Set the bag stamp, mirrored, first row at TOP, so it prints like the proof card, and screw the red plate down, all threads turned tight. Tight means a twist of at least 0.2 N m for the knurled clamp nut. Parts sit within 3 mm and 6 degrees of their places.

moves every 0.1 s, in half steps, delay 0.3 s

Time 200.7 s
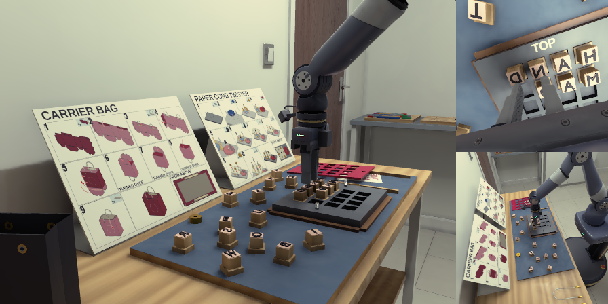C512 R544565476500600501557500582028e589443438

R383502506500508500500
R388506506501508501500
R411516506500506503500
R442524505
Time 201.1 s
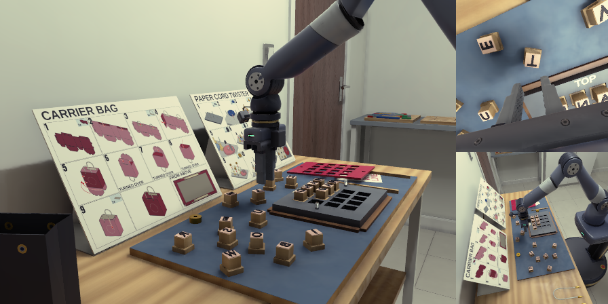C512 R521565478501600500562499579028e575453440

R472520503
hold
hold
R503498500
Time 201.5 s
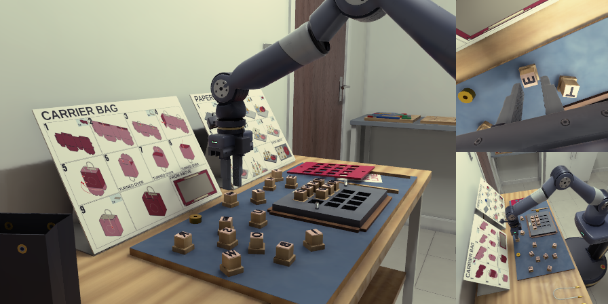C512 R501569479500600500565500576028e563466441

R503498500500502500506
R501504499
R501514499
R501520499
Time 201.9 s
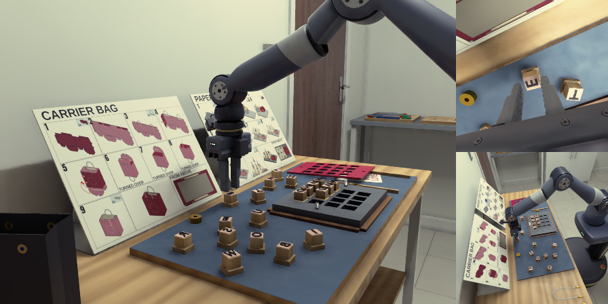C512 R500570479500600500565500576028e562467442

R503522500
R503518500
R501510501
R501504501
